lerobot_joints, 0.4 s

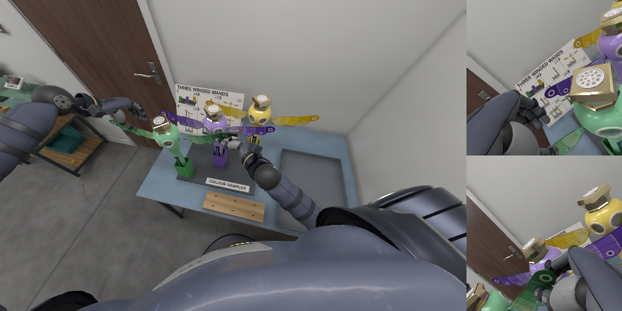R joints -9 22 -28 133 -18 -40 112, 470 -67 380, 56 79 -24, 82 -58 2, 0, tips 16 42 124, 26 51 124, 7 53 125, -11 43 56, -22 41 51. L joints 67 51 -66 88 86 -53 -7, 627 209 383, 3 -15 -99, -77 62 -12, 33, tips 15 -23 124, 21 -71 125, 4 -71 125, -12 -72 122, -27 -73 109. Torso joints 873. Base. Head -16 57. Camera 119 -20 810, 52 -15 -84, -28 -96 0
{"right_j1.pos": -8.8, "right_j2.pos": 22.1, "right_j3.pos": -27.6, "right_j4.pos": 133.0, "right_j5.pos": -18.1, "right_j6.pos": -39.9, "right_j7.pos": 112.2, "right_grip.pos": 0, "right_thumb_x.pos": 15.7, "right_thumb_y.pos": 42.1, "right_thumb_z.pos": 123.6, "right_index_x.pos": 26.0, "right_index_y.pos": 50.9, "right_index_z.pos": 124.2, "right_middle_x.pos": 7.3, "right_middle_y.pos": 53.1, "right_middle_z.pos": 124.6, "right_ring_x.pos": -10.5, "right_ring_y.pos": 43.1, "right_ring_z.pos": 56.1, "right_little_x.pos": -22.0, "right_little_y.pos": 41.4, "right_little_z.pos": 51.0, "left_j1.pos": 67.4, "left_j2.pos": 50.6, "left_j3.pos": -65.5, "left_j4.pos": 87.7, "left_j5.pos": 86.0, "left_j6.pos": -52.8, "left_j7.pos": -7.0, "left_grip.pos": 34, "left_thumb_x.pos": 15.0, "left_thumb_y.pos": -22.6, "left_thumb_z.pos": 124.5, "left_index_x.pos": 21.0, "left_index_y.pos": -70.7, "left_index_z.pos": 125.2, "left_middle_x.pos": 3.7, "left_middle_y.pos": -70.6, "left_middle_z.pos": 125.0, "left_ring_x.pos": -12.1, "left_ring_y.pos": -71.7, "left_ring_z.pos": 121.7, "left_little_x.pos": -27.4, "left_little_y.pos": -73.3, "left_little_z.pos": 109.3, "t1.pos": 872.5, "forward.pos": 0.0, "left.pos": 0.0, "turn_left.pos": 0.0, "pan.pos": -16.0, "tilt.pos": 57.0}

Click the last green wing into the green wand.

{"right_j1.pos": -8.7, "right_j2.pos": 21.8, "right_j3.pos": -27.7, "right_j4.pos": 132.8, "right_j5.pos": -18.2, "right_j6.pos": -39.8, "right_j7.pos": 112.2, "right_grip.pos": 0, "right_thumb_x.pos": 22.5, "right_thumb_y.pos": 76.1, "right_thumb_z.pos": 104.6, "right_index_x.pos": 19.0, "right_index_y.pos": 35.4, "right_index_z.pos": 116.1, "right_middle_x.pos": 4.7, "right_middle_y.pos": 36.4, "right_middle_z.pos": 113.8, "right_ring_x.pos": -10.7, "right_ring_y.pos": 43.3, "right_ring_z.pos": 56.1, "right_little_x.pos": -21.2, "right_little_y.pos": 40.6, "right_little_z.pos": 51.6, "left_j1.pos": 67.5, "left_j2.pos": 50.6, "left_j3.pos": -65.5, "left_j4.pos": 87.7, "left_j5.pos": 85.9, "left_j6.pos": -52.8, "left_j7.pos": -7.0, "left_grip.pos": 34, "left_thumb_x.pos": 15.0, "left_thumb_y.pos": -23.5, "left_thumb_z.pos": 124.0, "left_index_x.pos": 21.0, "left_index_y.pos": -70.4, "left_index_z.pos": 125.5, "left_middle_x.pos": 3.7, "left_middle_y.pos": -70.6, "left_middle_z.pos": 125.0, "left_ring_x.pos": -12.1, "left_ring_y.pos": -71.8, "left_ring_z.pos": 121.7, "left_little_x.pos": -27.4, "left_little_y.pos": -73.0, "left_little_z.pos": 109.2, "t1.pos": 872.5, "forward.pos": -0.1, "left.pos": -0.1, "turn_left.pos": 0.0, "pan.pos": -16.0, "tilt.pos": 57.0}
